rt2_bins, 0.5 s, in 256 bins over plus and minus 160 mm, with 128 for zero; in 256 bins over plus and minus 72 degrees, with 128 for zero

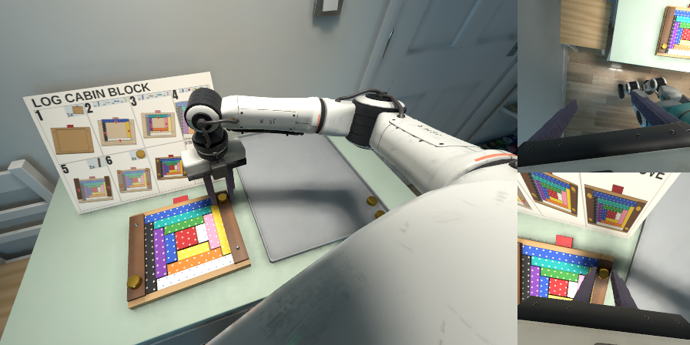R 474 -161 45, 0 0 -100, -20 -98 0, 35. L 260 402 307, 0 0 -100, 0 -100 0, 128. Base. Head -34 48. Camera 135 -44 523, 55 -38 -74, -56 -83 0

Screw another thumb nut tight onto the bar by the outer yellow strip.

0 128 128 128 128 128 232 186 128 128 128 128 128 128 0 128 128 128 128 128
